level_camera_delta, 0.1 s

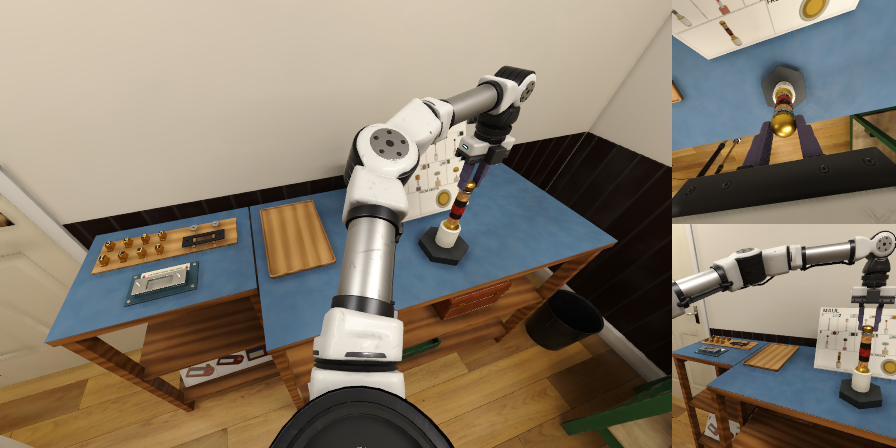R 341 381 546, 0 100 -2, 96 1 29, 32. Base. Head 13 44. Camera 632, 0 69 72, 100 0 0

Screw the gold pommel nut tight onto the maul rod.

R500499500500556499468 B500500500 E500500
